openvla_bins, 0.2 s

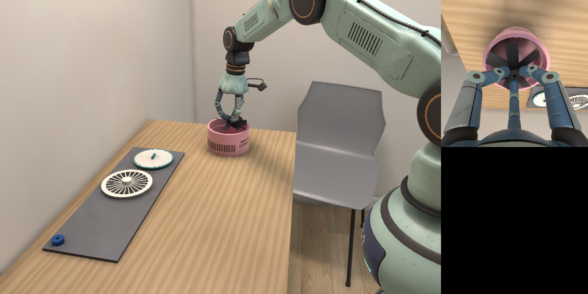R 33 -100 1235, -9 87 48, -62 33 -71, 20, tips 0 -18 146, 16 9 146, -16 8 146. Base. Camera 598, 1 -89 -46

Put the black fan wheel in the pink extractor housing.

125 133 130 126 128 129 9 128 128 128 128 128 128 128 129 128 128 128 128
